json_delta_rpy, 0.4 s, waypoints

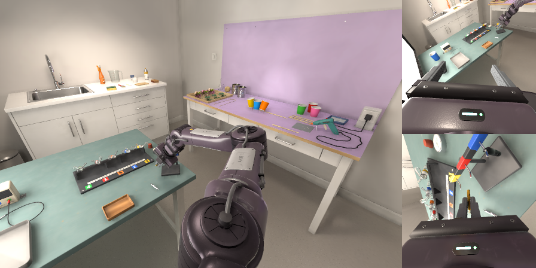R 407 -746 86, 56 -27 -78, -73 27 -62, 7. L 470 65 380, 34 -86 -39, -92 -22 -32, 110. Camera 70 -92 632, 16 -87 -47, -98 -18 0

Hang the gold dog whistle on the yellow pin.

{"right": {"position": {"x": -16.4, "y": 1.9, "z": 5.6}, "rotation": {"roll": 18.0, "pitch": -1.7, "yaw": -23.1}, "grip": 0.00}, "left": {"position": {"x": 0.0, "y": 0.1, "z": 0.0}, "rotation": {"roll": -0.1, "pitch": -0.1, "yaw": 0.0}}}
